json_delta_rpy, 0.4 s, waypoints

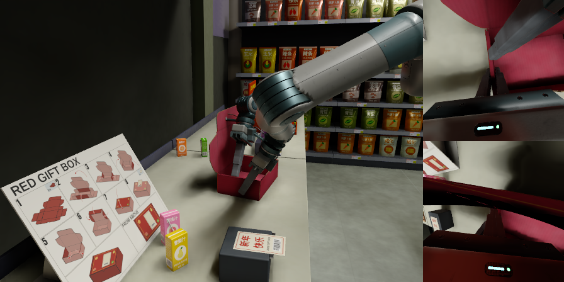R 615 123 82, 2 48 -88, -3 -88 -48, 0. L 579 135 32, 48 -2 -88, -4 -100 0, 14. Base. Camera 258 1133 499, 39 -88 -27, -91 -40 -1

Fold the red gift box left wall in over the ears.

{"right": {"position": {"x": -10.9, "y": -10.8, "z": 54.0}, "rotation": {"roll": -1.6, "pitch": 0.3, "yaw": -0.1}}, "left": {"position": {"x": -10.7, "y": 1.3, "z": 39.6}, "rotation": {"roll": 0.3, "pitch": 2.8, "yaw": 0.0}, "grip": 0.24}, "base": {"forward": 0.7, "left": 0.2, "turn_left": 0.0}}
